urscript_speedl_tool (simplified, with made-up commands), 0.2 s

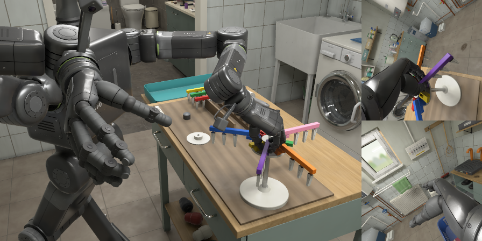R -49 218 365, 84 42 -34, -34 -8 -94, 96, tips 15 -12 123, 21 106 124, 4 106 125, -13 107 122, -28 104 102. L 216 501 777, 16 94 31, -92 3 38, 8, tips 15 -34 124, 21 -57 126, 4 -57 125, -12 -53 121, -28 -54 109. Base. Camera 724, -1 47 88, 100 3 0

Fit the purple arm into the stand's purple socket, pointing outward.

right: speedl(in_tool([0.000, 0.000, 0.000, 0.00, 0.00, 0.00]), a=5)
right: rq_move(0)
right: set_thumb([0.000, 0.000, 0.000])
right: set_index([0.000, 0.000, 0.000])
right: set_middle([0.000, 0.000, 0.000])
right: set_ring([0.000, 0.000, 0.000])
right: set_little([0.000, 0.000, 0.000])
left: speedl(in_tool([-0.003, -0.001, -0.006, 0.00, 0.00, 0.00]), a=5)
left: rq_move(228)
left: set_thumb([-0.006, 0.058, 0.014])
left: set_index([0.003, -0.039, 0.013])
left: set_middle([-0.001, -0.021, 0.007])
left: set_ring([0.000, -0.007, 0.000])
left: set_little([0.000, 0.000, 0.000])
set_base([0.000, 0.000, 0.00])
